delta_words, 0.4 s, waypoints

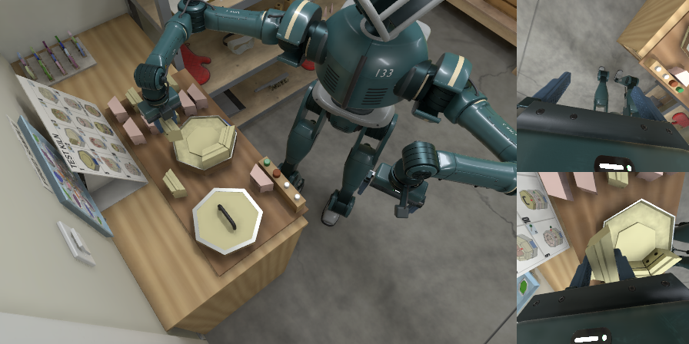R -270 878 615, -1 100 -1, 78 1 63, 39. L 332 797 332, 0 100 0, -88 0 48, 110. Base. Camera 1872, 1 89 46, 100 -2 0

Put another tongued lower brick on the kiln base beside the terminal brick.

R right 143 up 1 away 71 ccw 4 tipright 1 close 10 L right 0 B500500500
